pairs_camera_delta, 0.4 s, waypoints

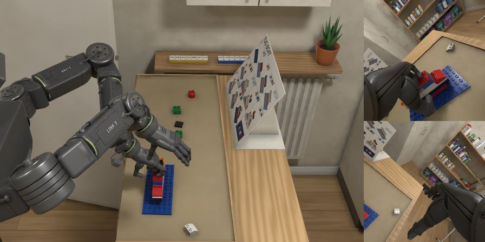R -37 97 1205, -1 77 63, 100 1 1, 81, tips 13 -10 103, 18 89 104, 3 90 105, -11 90 102, -24 88 86. L -103 182 1466, 1 77 64, -100 1 1, 28, tips 13 -11 91, 13 -67 88, 5 -37 62, -9 -34 55, -18 -33 50. Base. Camera 1172, 1 -77 -64

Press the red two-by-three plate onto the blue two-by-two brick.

R: position x=+2 y=+0 z=+1 rotation rx=+0.0 ry=-0.1 rz=+0.1 | L: position x=-1 y=-4 z=-3 rotation rx=+0.2 ry=-0.9 rz=+1.1 grip=+1 thumb thumb_x=+0 thumb_y=+0 thumb_z=+0 index index_x=-1 index_y=-1 index_z=+6 middle middle_x=+0 middle_y=+0 middle_z=+0 ring ring_x=+0 ring_y=+0 ring_z=+0 little little_x=+0 little_y=+0 little_z=+0 | base forward=+0 left=+0 turn_left=+0.0
